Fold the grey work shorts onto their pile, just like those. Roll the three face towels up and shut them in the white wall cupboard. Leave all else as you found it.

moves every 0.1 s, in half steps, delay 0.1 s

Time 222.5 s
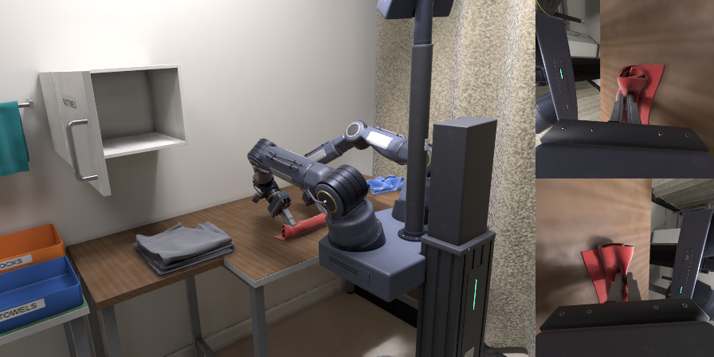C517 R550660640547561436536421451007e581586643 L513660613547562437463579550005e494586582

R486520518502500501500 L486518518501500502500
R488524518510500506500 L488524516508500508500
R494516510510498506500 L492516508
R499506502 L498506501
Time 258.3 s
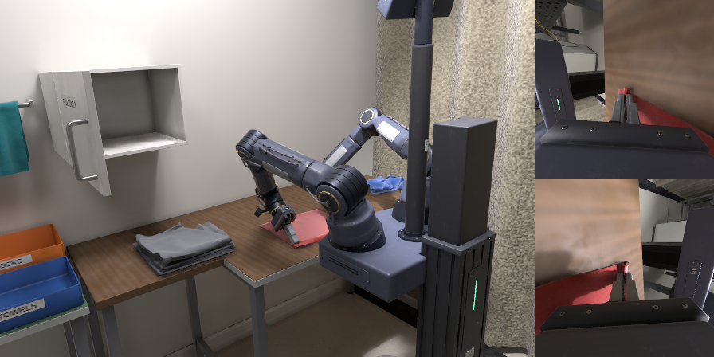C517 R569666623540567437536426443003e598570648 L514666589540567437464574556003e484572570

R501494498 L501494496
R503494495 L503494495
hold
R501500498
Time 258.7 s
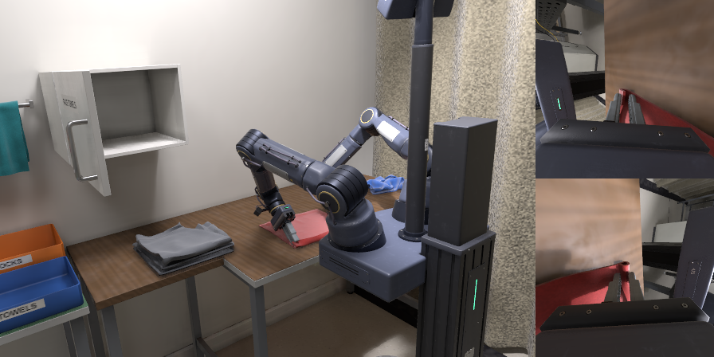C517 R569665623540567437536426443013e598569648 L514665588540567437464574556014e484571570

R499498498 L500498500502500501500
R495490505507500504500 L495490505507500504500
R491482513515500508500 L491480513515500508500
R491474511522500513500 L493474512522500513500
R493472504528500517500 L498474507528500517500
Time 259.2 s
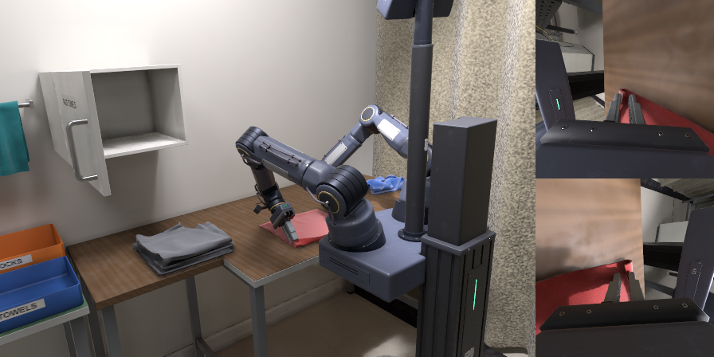C517 R568663625537572442539431439014e600563647 L513663590537572442461569561014e484565567

R494474500530500519500 L502474506530500519500
R496476499530500519514 L504476505530500519515
R496484499530500519500 L502484506530500519500
R498490499530500519500 L501490504530500519500
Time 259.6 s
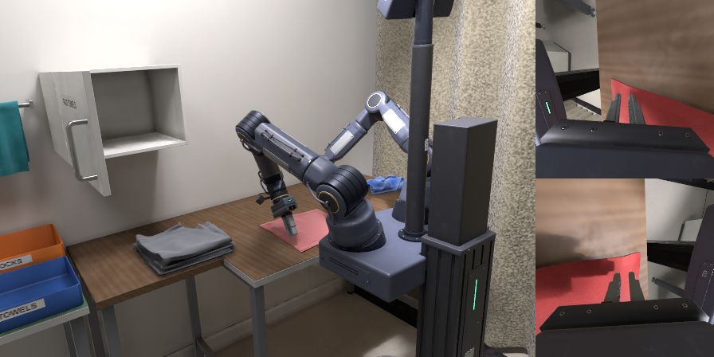C517 R566658625526587459547451426014e605549641 L513658592526587458453549574014e486551560

R501498496530500519500 L504496499530500521500
R502500491532500518500 L509500494532500520500
R508500485532500518500 L513500486532500518500e520456474
R511500480530500519500e502454462 L516500481530500519500e525456479
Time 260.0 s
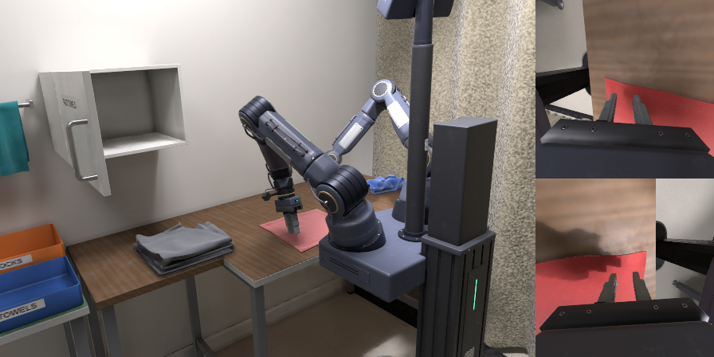C517 R566658624514597479552475418028e607538634 L514658591513597479448524582029e490540554

R514500475530500519500e494454454 L519500478530500519500e540454487
R515500473528498517500 L523500477528500517500
R511496480518498512500 L516498483517500510500
hold
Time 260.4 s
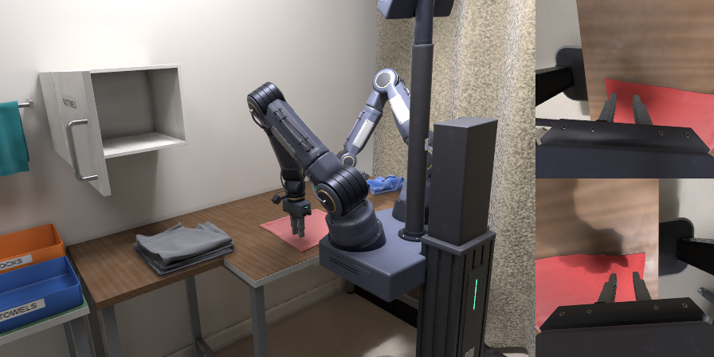C517 R569658619501600499554499416028e605530624 L518658587500600499446501584029e499532552

R500500500
hold
R503500495 L501498496
R511502487501502502500 L505502488502502501500
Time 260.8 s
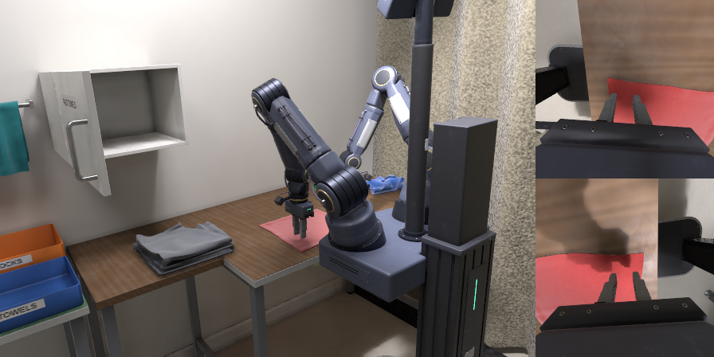C517 R569658619500600500554500416028e604530624 L518658587500600500446500584029e499532552

R518506481502502501500 L507508481505502503500
R519512478505502503500 L510512477505502503500
R518514481505502503500 L509512479504502501500
R514516484 L506514484504502501500
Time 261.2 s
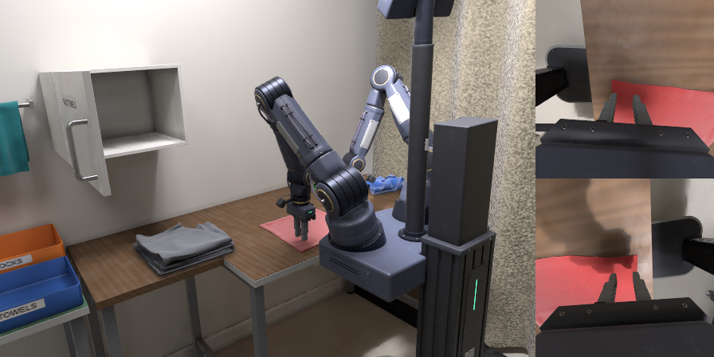C517 R572660616498600503553503415028e599528620 L520660583498600503447497585029e502530554

R511518489502502501500 L505518488502502501500
R508520492502502501500 L504520493502502501500
R505520495 L505522495
R501524496 L503524497
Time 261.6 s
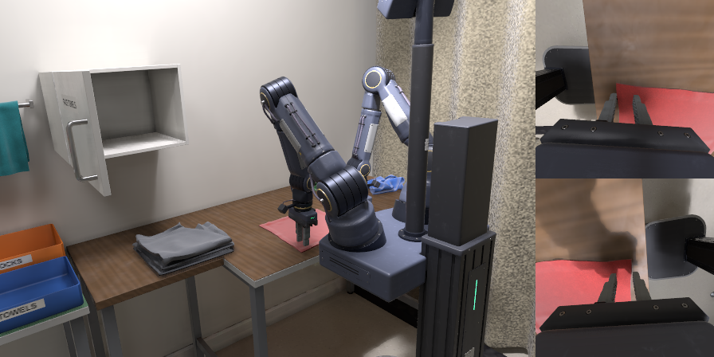C517 R574664614497600504552505415028e591529615 L520664581498600505449495586029e506531559

R501526498 L501526498
R501518498 L501516498
L501506498
R502500499500500500497
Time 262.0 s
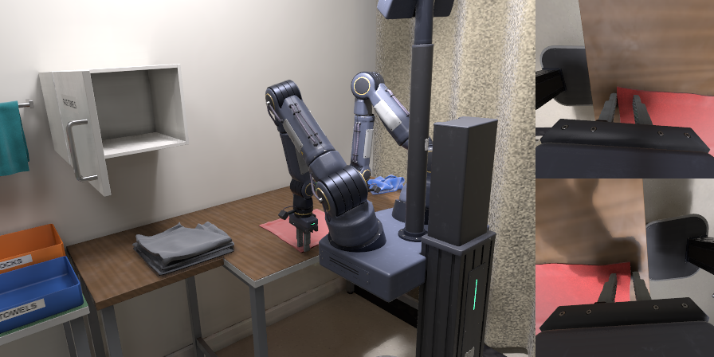C517 R574668614498600504552505414028e582532611 L520668581498600505449495586029e509533564

R502498499500500500509
hold
hold
hold
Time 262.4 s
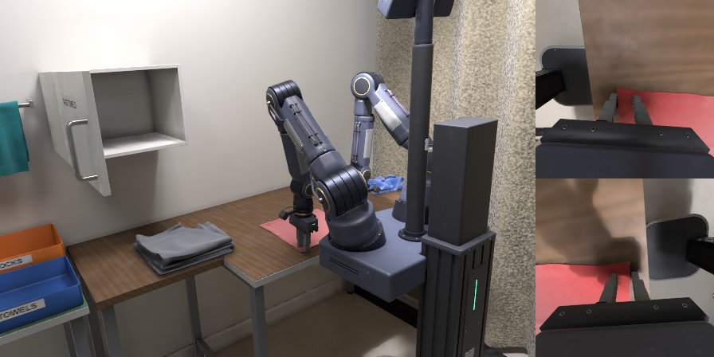C517 R574668614498600504552505414025e583532611 L520668581498600505449495586029e509534564

hold
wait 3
R501502498 L501502498
R501504498 L501504498
L502504499
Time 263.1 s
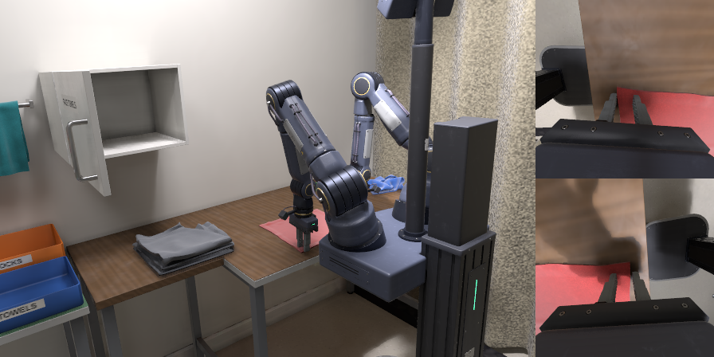C517 R574668614498600504552505414027e582532610 L521668581498600505449495586029e510534565

R500504500 L502504499500500500497
L502504499
R501502498503500503490 L500504500503500503490
R503504497510500506490 L501504498510500506500
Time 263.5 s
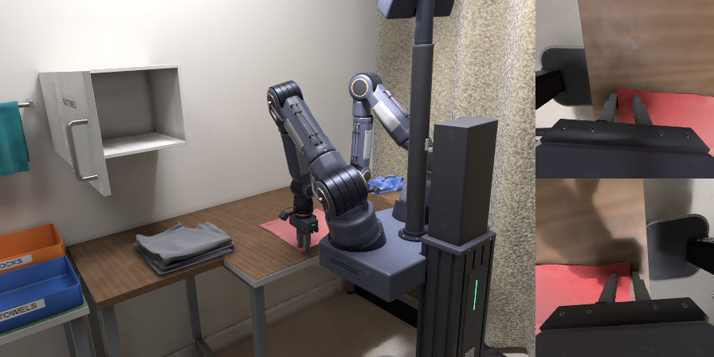C517 R574669614497600504551505414027e578532606 L521669581498600505449495586020e512534566

R501502498512500507490 L501502498512500507491
R500500500509500504476 L499502498509500504491
L499502504504500501495
R501502502 L501502502500500500495
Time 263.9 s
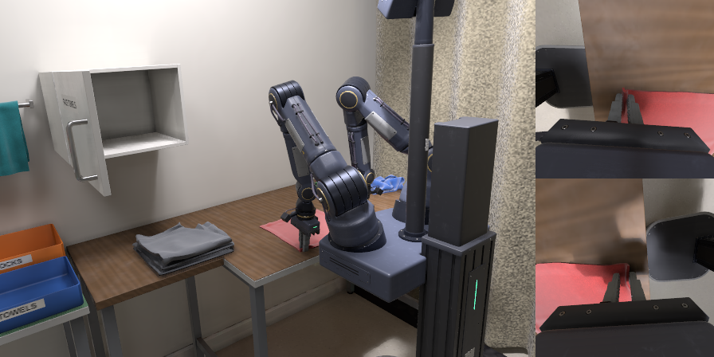C517 R574669613494599511551512415017e566536588 L520669581494599511449488585005e510534565

hold
hold
R503506497
R501506498
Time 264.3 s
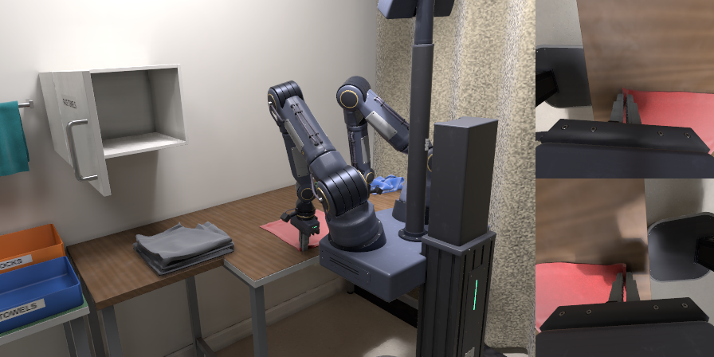C517 R574668614494599511551512415004e566536588 L521669581494599511449488585005e510534566

R501504498 L500504500
hold
R503504497
hold
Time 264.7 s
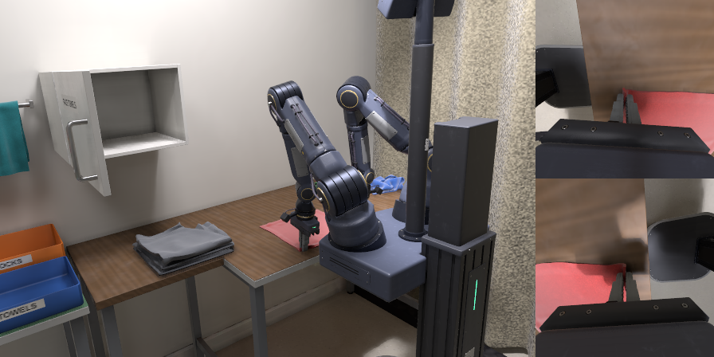C517 R574668614494599511551513415004e566535588 L520669581494599511449488585005e510534566

R501502498 L502502499
hold
hold
hold
R507502494493500496500 L500500494493500498500e535492513
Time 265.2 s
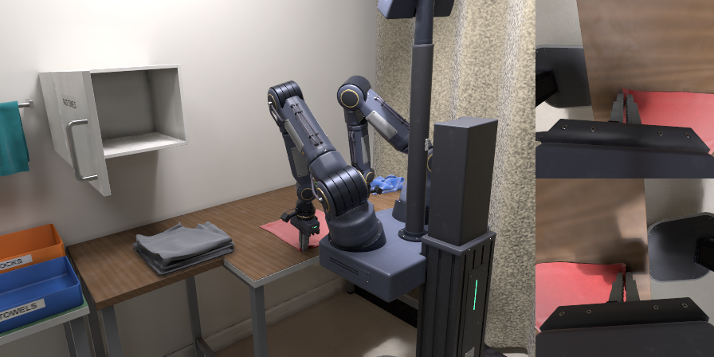C517 R574668614494599511551512415004e567535588 L521669581494599511449488585005e510534566

R505500496488500495500e572476613 L498494501491500496500e549486514
R502496501488500495500e615480655 L500490506491498496500e509490494
R501492504488500493500e635498662 L501486504488498493500e441504466
R503486503483500490500e628516637 L499484498483500490500
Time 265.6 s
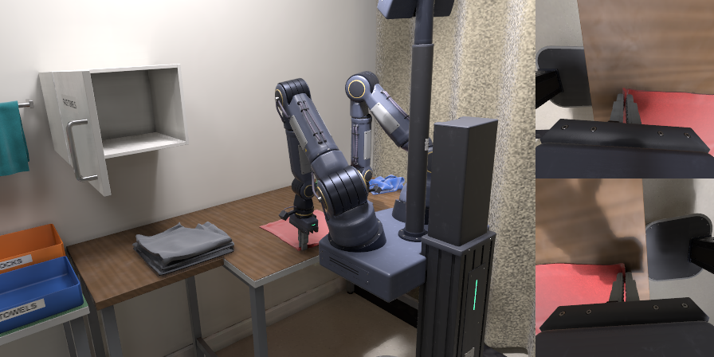C517 R574667614497600504552505415003e587531615 L520667582496600505448494585005e511533564

R501486504480500489500e604526602 L498484499482500488500
R501488504480500489500e576530573 L500488500480500489500
R501492504480500489500 L498490501480500487500
R499492504480500489500 L497492503480500487500
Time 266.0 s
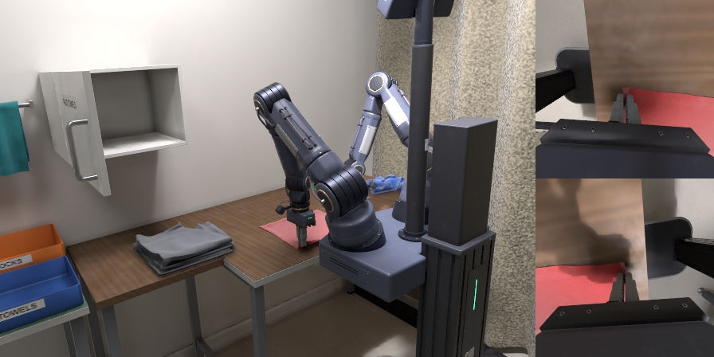C517 R574665615505599491552490415003e604536631 L520665582504600492448509585005e496537557

R497494505480500489500 L497494503480500489500
R497494505480500489500 L497496505480500489500
R497494505480500489500 L498496507480500489500
R496494507480500489500 L496494507482500488500
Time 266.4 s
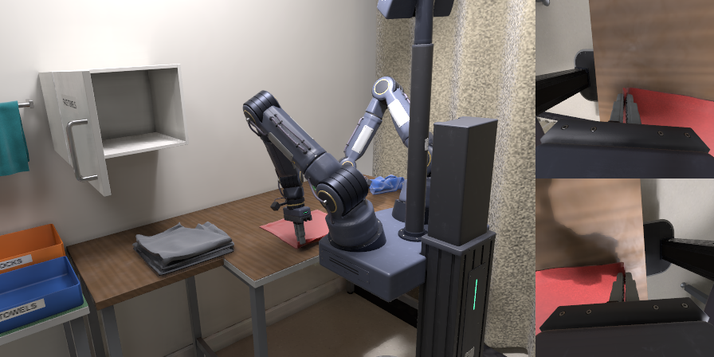C517 R574664616513597478550474418003e609542638 L519663583513597478450526583004e490543557

R496496507480500489500 L495494505480498489500
R496496507480500489500 L495496505480498489500
R496498507480500489500 L496498507480500489500
R494498510480500489500 L496498507480500489500
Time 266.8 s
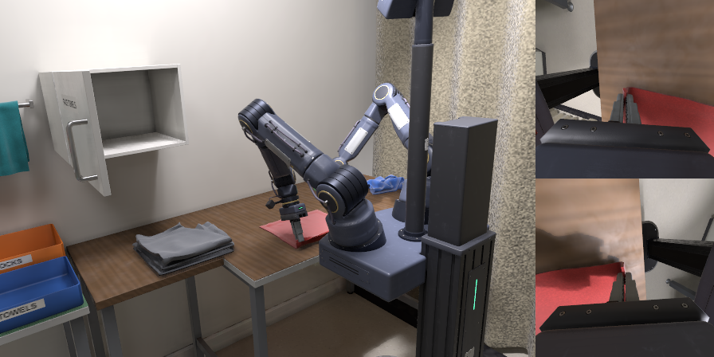C517 R572663618521591464548459422003e609549642 L518663585521591465452541578004e487549559

R494500508480500489500 L494500508480500489500
R496502507482500488500 L494502508482500488500
R496504507482498488500 L494504508482500488500
R494506510480498487500 L494506508480500489500
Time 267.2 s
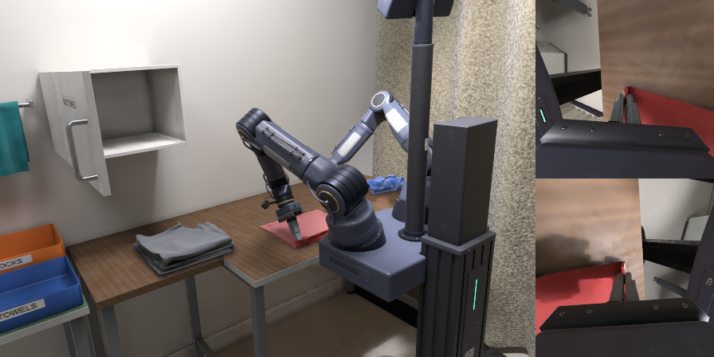C517 R571663620528583452544445429003e607556646 L517663587529584454456555571004e485557564

R494508510480500487500 L494508508480500489500
R494510510482500488500 L494510508480500489500
R494510510482500488500 L494512508480500489500
R494512510480500489500 L494512508480500489500
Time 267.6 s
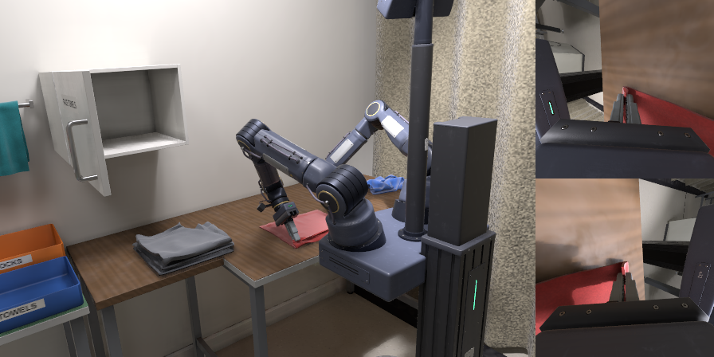C517 R570665622535573442539432438003e602566649 L515665589536574443461568563004e485567569

R496510507485500492500 L495508505485500492500
L499504502
hold
hold
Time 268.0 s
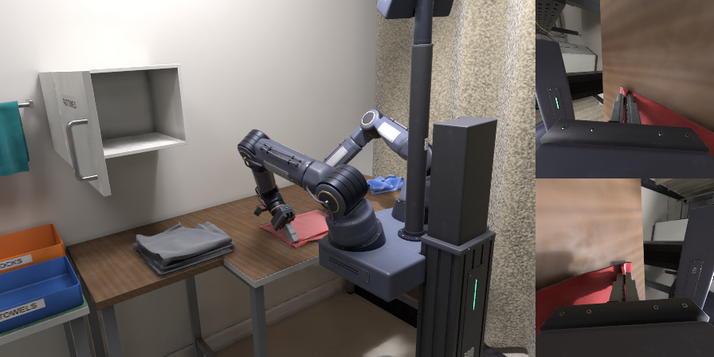C517 R569666623539566436535425444003e600571650 L514666590539567437465574557004e485572572

hold
hold
R499500502500498500500 L498498501500498500500
R496500507 L497498503
R492498508502498499500 L495498504
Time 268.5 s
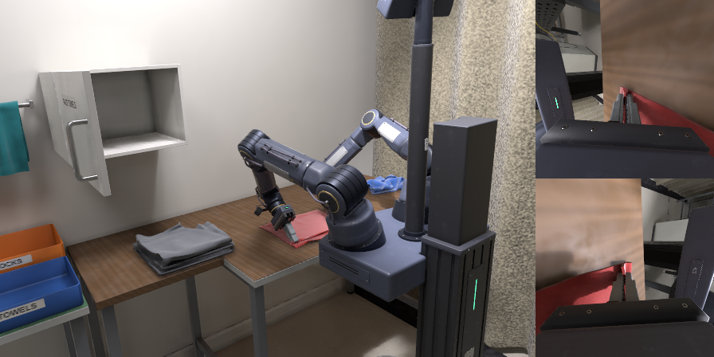C517 R568666624539567436536425444003e600572650 L514666590539567437464574557004e485572571

R494498508502498499511 L495498504500498500510
R499494502 L498496499
R503492497 L503494495
R503494495 L505494495
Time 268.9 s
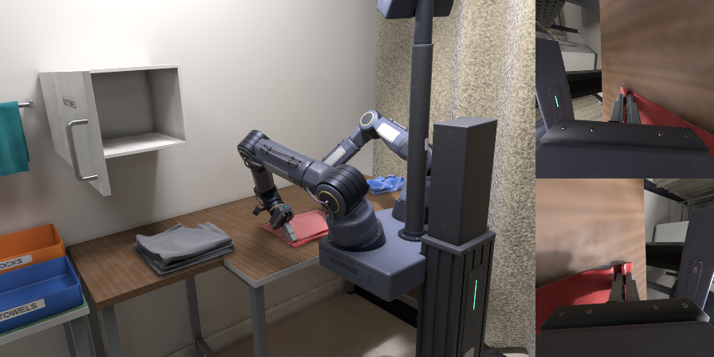C517 R567665625540567437536426444013e599571649 L513666591540567438464574556009e485571571

hold
L502498499500500500497
R500498500502498499500 L500496500
R495490505507498502500 L495490505505500505500
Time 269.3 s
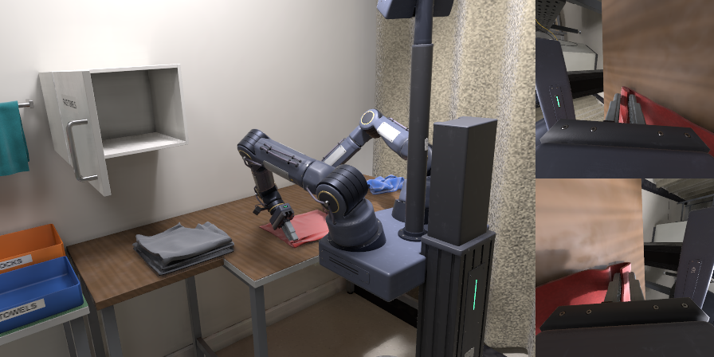C517 R568665625540567437536426443014e599571649 L514665591540567438464574556013e485571571

R491480511513500509500 L491480513515500508500
R490474509521502515500 L493474512523500515500
R493474506528500517500 L498474507528502517500
R494476502530500519500 L501476504530502519500
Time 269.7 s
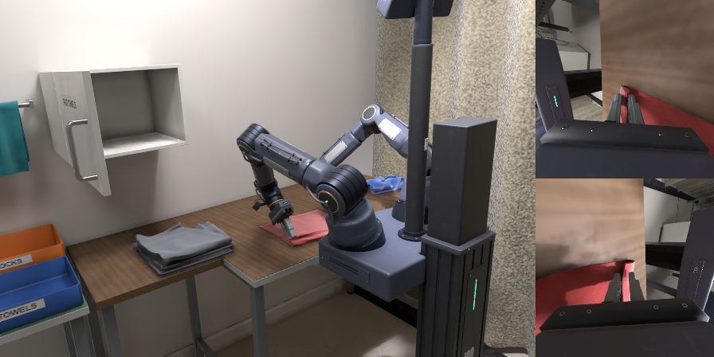C517 R566662627535576445541435436014e602561647 L512661593535576446459565564011e485561567

R494478500530500519514 L502478506530500519517
R496484499530500519500 L502484506530500519500
R495492497530500519500 L503492503530500519500
R499498496532502518500 L504498499530500519500
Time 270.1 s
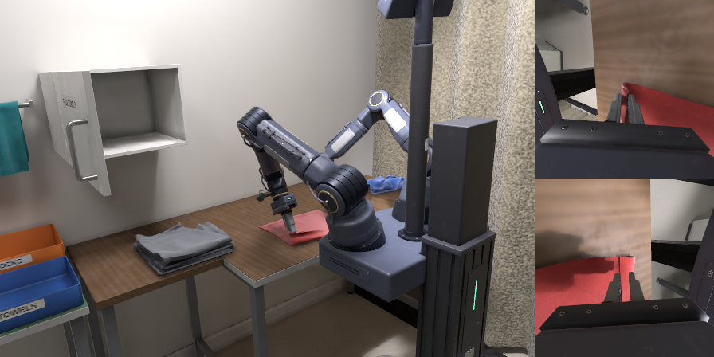C517 R565658627524590463548456424014e607549642 L512658594523590463452543576015e488549560

R504500491532502518500 L507500494530502519500
R510500483530502519500 L511500489530502519500
R512500476530500519500 L516500483532502518500
R515500473530500519500 L519500478532502518500
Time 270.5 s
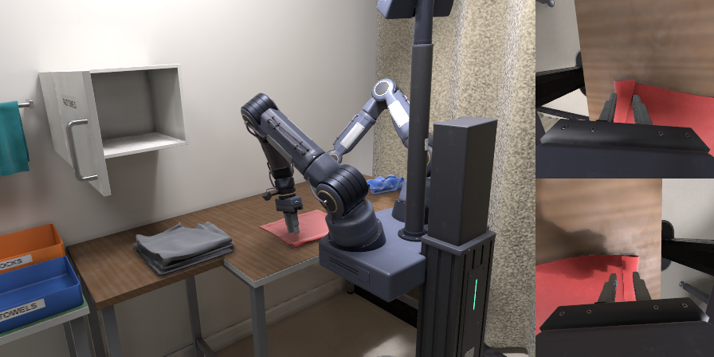C517 R566658625511598484552481416028e608538634 L514658593510598484448519583028e493538555

R515498473528502517500 L521498478528502517500
R511498480518502512500 L515498486517500510500
R506498492507500504500 L507498494
hold
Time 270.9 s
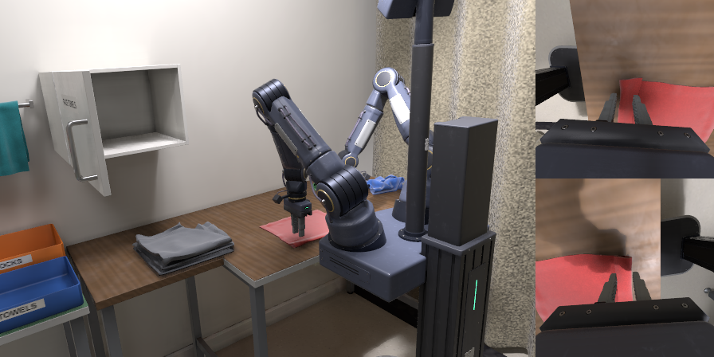C517 R568658620500600500552500415028e605531626 L517658590500600500448500585028e500532554

hold
R504508493502502501497 L501508498503502503497
R507518488505504505500 L503518497507504504500
R508524490505504505500 L503524497507504504500e513508524
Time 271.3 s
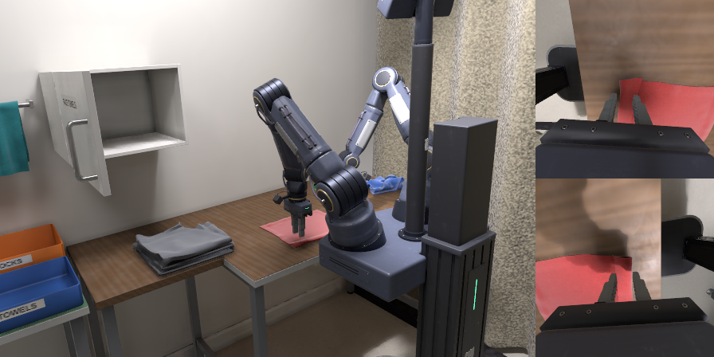C517 R568659620500600501552501414028e602531625 L517659590499600501448498586028e502532556

R504522493505504503500e466506490 L502524499505504503500
R503524497 L502524499
R502524499 L500524500502500501500
R500526500 L500526500
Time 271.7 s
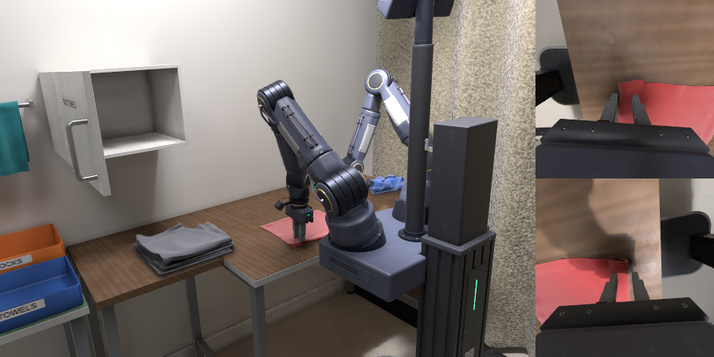C517 R569665619498600504550504413025e596533623 L518664590497600504450495587025e504534561

R498524501 L500524500
R500516500500498500497 L500516500
L499504498500500500497
L499502498
